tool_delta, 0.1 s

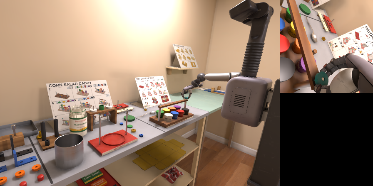R 406 313 1270, 1 100 0, -95 1 31, 21, tips 11 22 104, 19 56 105, 6 56 105, -8 36 47. Base. Camera 1317, 1 23 97, 100 -6 0

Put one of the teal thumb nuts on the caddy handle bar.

R500500502499501561485t504519494i498488496m499490496r500499501 B500500500
